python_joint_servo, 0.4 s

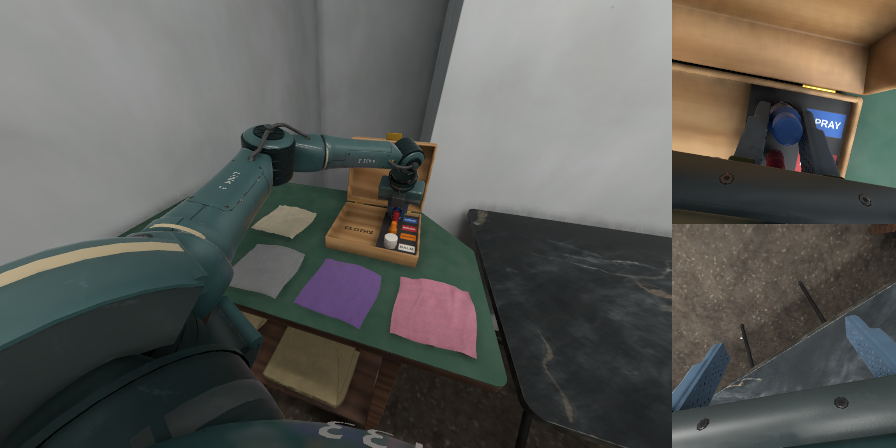R joints -10 117 19 106 118 -89 23, 378 -401 181, 0 0 -100, 0 100 0, 110. L joints 100 37 -108 68 -95 70 54, 644 295 49, 32 13 -94, 35 -94 -1, 27. Torso joints 267. Base. Head 41 35. Camera 95 58 412, 61 54 -58, 66 -75 0
right.servo_j([-0.178, 2.043, 0.330, 1.853, 2.052, -1.558, 0.400])
right.gripper.move(0.110)
left.servo_j([1.747, 0.637, -1.888, 1.191, -1.654, 1.216, 0.941])
left.gripper.move(0.027)
torso.move(0.267)
base.move(0.000, 0.000, 0.000)
head.move(0.720, 0.619)

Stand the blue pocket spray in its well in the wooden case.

right.servo_j([-0.179, 2.044, 0.331, 1.853, 2.052, -1.557, 0.400])
left.servo_j([1.738, 0.636, -1.889, 1.188, -1.658, 1.207, 0.943])
left.gripper.move(0.023)
base.move(0.000, 0.000, -0.001)
